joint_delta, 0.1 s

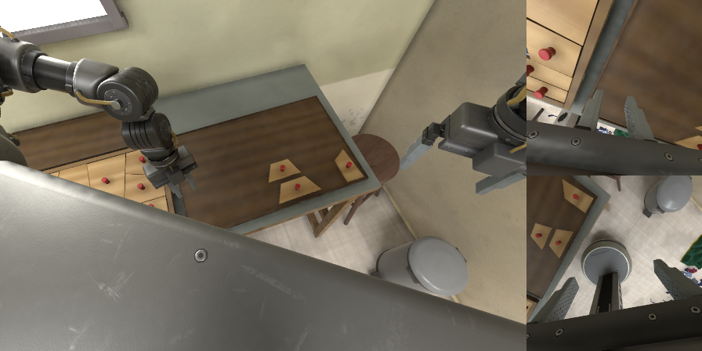R joints 132 32 -115 139 -62 22 -160, 371 -210 326, 0 0 -100, -8 -100 0, 110. L joints 81 57 -111 134 -65 -13 33, 300 298 77, -14 -16 -98, 78 -63 -1, 33. Torso joints 792. Base. Camera 113 18 668, 44 14 -89, 30 -96 0

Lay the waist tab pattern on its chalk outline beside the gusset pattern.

R501502500499500502498500 L514400510454501522561500 T499 B500500500
